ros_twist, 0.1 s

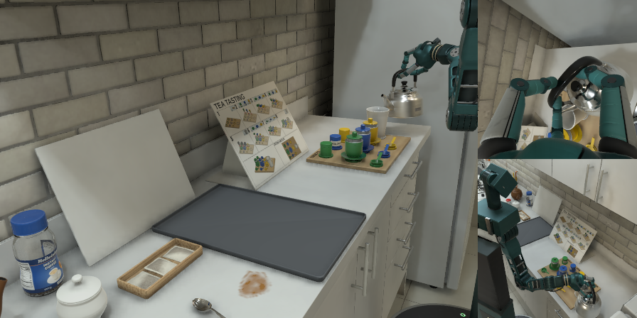R 140 -509 272, 46 -71 -53, -33 42 -85, 42, tips 0 -9 148, 35 20 152, -34 20 152. Base. Camera 610 1269 539, 11 -93 -34, -99 -10 -5

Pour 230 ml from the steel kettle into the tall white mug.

twist: {linear: {x: 0.033, y: 0.034, z: 0.014}, angular: {x: -0.27, y: 0.35, z: 0.00}}
gripper: {position: 0.043}
thumb: {thumb_x: 0.000, thumb_y: 0.000, thumb_z: 0.000}
index: {index_x: 0.000, index_y: 0.000, index_z: 0.000}
middle: {middle_x: 0.000, middle_y: 0.000, middle_z: 0.000}
cmd_vel: {linear: {x: 0.000, y: 0.000}, angular: {z: 0.00}}
